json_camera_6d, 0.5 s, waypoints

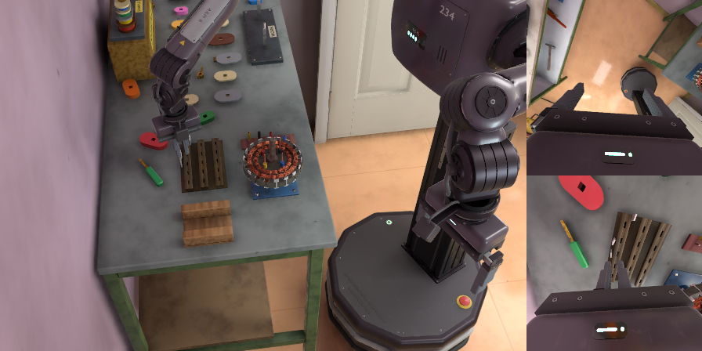R -211 -65 1623, 3 65 76, 91 -33 25, 10. L 279 120 938, 3 64 76, -53 -64 56, 110. Base. Camera 1269, -3 -65 -76
{"right": {"position": [-0.211, -0.065, 1.623], "rotation": [-0.414, -0.685, 0.600, 0.910, -0.334, 0.246], "gripper": 0.010}, "left": {"position": [0.279, 0.120, 0.938], "rotation": [-0.846, 0.422, -0.325, -0.532, -0.638, 0.556], "gripper": 0.110}, "base": [0.000, 0.000, 0.000]}

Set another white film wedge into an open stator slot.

{"right": {"position": [-0.221, -0.055, 1.643], "rotation": [-0.317, -0.716, 0.622, 0.948, -0.260, 0.184], "gripper": 0.010}, "left": {"position": [0.279, 0.120, 0.938], "rotation": [-0.846, 0.422, -0.325, -0.532, -0.638, 0.556], "gripper": 0.110}, "base": [0.000, 0.000, 0.000]}
